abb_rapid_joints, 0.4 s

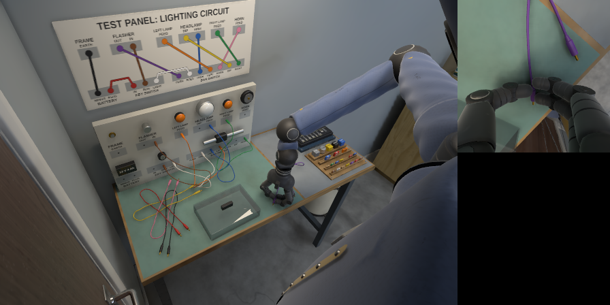R joints 87 60 -123 123 -59 -21 -54, 514 -360 5, 1 0 -100, -92 -38 -1, 0, tips 0 -14 158, 15 6 160, -15 12 160. Torso joints 868. Base. Camera 110 247 912, 57 -47 -68, -62 -79 3
MoveAbsJ [86.7,60.1,-123.1,123.3,-59.3,-20.8,-54.3], vmax, fine, tool0;
g_MoveTo 0.3;
Set_thumb [0.0,-13.7,158.1];
Set_index [15.2,6.0,159.9];
Set_middle [-15.2,12.2,159.7];
Set_torso [868.3];
Set_base [0.0,0.0,0.0];

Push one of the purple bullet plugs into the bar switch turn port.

MoveAbsJ [92.1,62.5,-119.5,124.0,-61.5,-15.2,-41.1], vmax, fine, tool0;
g_MoveTo 0.5;
Set_thumb [0.0,-10.4,156.7];
Set_index [15.2,3.3,158.3];
Set_middle [-15.2,9.1,158.2];
Set_torso [869.4];
